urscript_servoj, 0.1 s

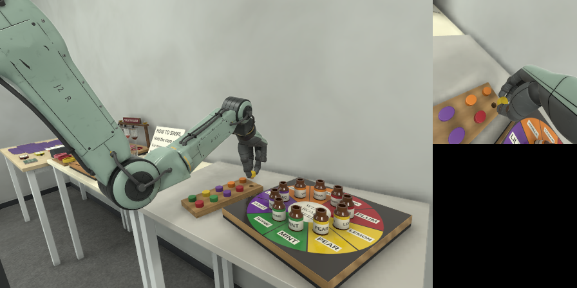R joints -30 17 96 11 -77 -16, 571 347 79, 0 0 -100, 68 73 0, 17, tips 19 38 149, 31 72 150, 8 74 150, -13 50 69. Torso joints 692. Base. Camera 307 -401 384, 19 95 -24, 97 -22 -8
servoj([-0.5226, 0.3034, 1.6690, 0.1861, -1.3485, -0.2833])
rq_move(218)
set_thumb([0.019, 0.038, 0.149])
set_index([0.031, 0.072, 0.150])
set_middle([0.008, 0.074, 0.150])
set_ring([-0.013, 0.050, 0.069])
set_torso([0.692])
set_base([0.000, 0.000, 0.0000])

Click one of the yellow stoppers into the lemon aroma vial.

servoj([-0.4764, 0.3182, 1.7615, 0.1844, -1.4543, -0.2654])
rq_move(252)
set_thumb([0.022, 0.068, 0.138])
set_index([0.029, 0.057, 0.144])
set_middle([0.008, 0.059, 0.143])
set_ring([-0.013, 0.051, 0.067])
